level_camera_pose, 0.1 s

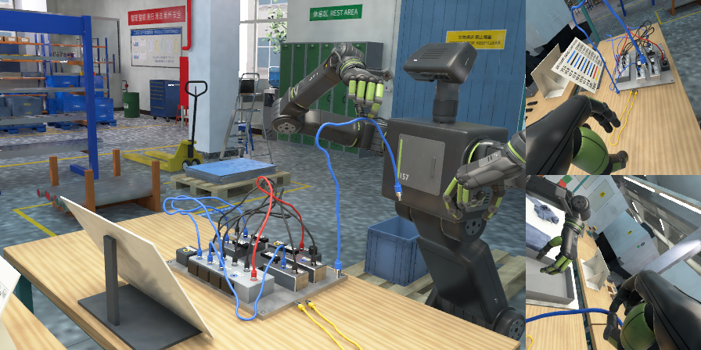R 231 114 1052, -9 89 -46, 23 -43 -87, 0, tips 17 37 107, 20 51 108, 6 45 63, -10 43 56, -22 42 51. L 417 270 898, 8 97 23, 94 1 -34, 35, tips 15 -22 124, 24 -72 126, 6 -72 125, -10 -40 66, -22 -39 59. Base. Camera 612, 1 23 97, 100 -3 0
R558529513491589454523457413000t500500500i500500500m500500500r500500500l500500500 L604568475508597523594501466035t500500500i500500500m500500500r500500500l500500500 B500500500

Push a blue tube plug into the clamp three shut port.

R558528515493588454527457414001t501508496i501493495m500500501l501499501 L598570478507597523595501468036
